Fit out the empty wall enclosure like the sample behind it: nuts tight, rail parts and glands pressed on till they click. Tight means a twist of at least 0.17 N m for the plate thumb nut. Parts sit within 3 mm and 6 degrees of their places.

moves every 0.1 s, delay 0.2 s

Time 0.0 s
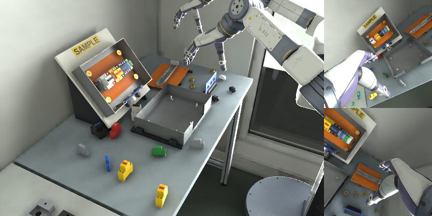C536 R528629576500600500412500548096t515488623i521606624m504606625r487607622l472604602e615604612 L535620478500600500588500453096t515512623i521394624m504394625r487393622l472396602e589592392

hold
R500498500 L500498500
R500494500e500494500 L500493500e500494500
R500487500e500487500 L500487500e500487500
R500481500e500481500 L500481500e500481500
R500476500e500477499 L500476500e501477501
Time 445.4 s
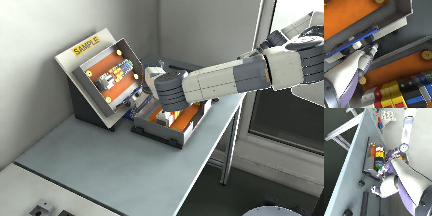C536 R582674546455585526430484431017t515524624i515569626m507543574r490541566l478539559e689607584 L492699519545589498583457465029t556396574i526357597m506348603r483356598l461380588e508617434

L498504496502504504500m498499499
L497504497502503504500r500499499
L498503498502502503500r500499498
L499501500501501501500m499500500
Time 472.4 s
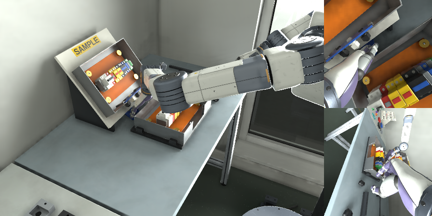C536 R582674546455585526430484431017t515524624i515569626m507543574r490541566l478539559e689607584 L492699516543590492578459452029t556396574i527357597m505347603r482356598l460379588e508617431

L499504505501493504500l500501501
Ll500498497
hold
hold
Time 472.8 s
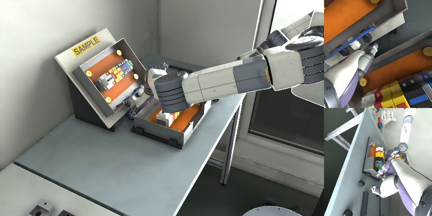C536 R582674546455585526430484431017t515524624i515569626m507543574r490541566l478539559e689607584 L492701518538593497585464461029t556396574i527357597m505346602r482355597l461380589e508618433

L499500500502500498500m499500500
L499499500503499496500
L499499499503498495500
L499500499503498495500
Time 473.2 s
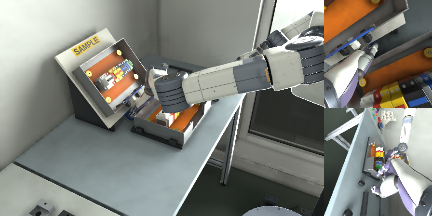C536 R582674546455585526430484431017t515524624i515569626m507543574r490541566l478539559e689607584 L491701519539592499585464461029t556396574i527357597m504346602r482355597l461379588e508618432

L499501499503499496500
L499501500503499496500i500499500
L499501500503499495500m499502501
L499501500502499494500
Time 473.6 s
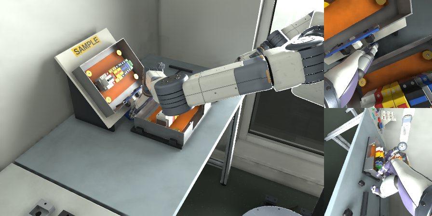C536 R582674546455585526430484431017t515524624i515569626m507543574r490541566l478539559e689607584 L491700519543590505584462461030t556396574i527357597m505346601r482355597l461379588e508619430

L500502500502498494500i500500499m500502502
L499502499502499494500i500499498m500502502
L499503498501501494500i500500499
L500503497500504495500m499503503
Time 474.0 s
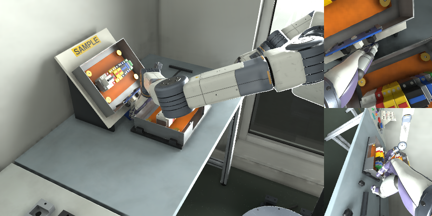C536 R582674546455585526430484431017t515524624i515569626m507543574r490541566l478539559e689607584 L492699519548587510582459461030t556396574i527356597m505345599r482354596l461379588e508620428

L500503496499505496500m499503503r500502502
L500503496499506495500i500499500m499505506r499502503
L501502496499506495500i500500501m499506507r499503503
L501503496499506495500i500501501m500506508r500503504
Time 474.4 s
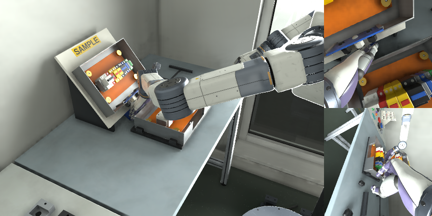C536 R582674546455585526430484431017t515524624i515569626m507543574r490541566l478539559e689607584 L491699518550586509580458457031t556396574i527357596m504344598r483354595l461379588e508620427

L502503497498506495500i500501500m500504506
L503503497498505496500m500500501r500504504
L503503497499506496500m500502501r499503503
L503503496499506495500m500504504r500504504
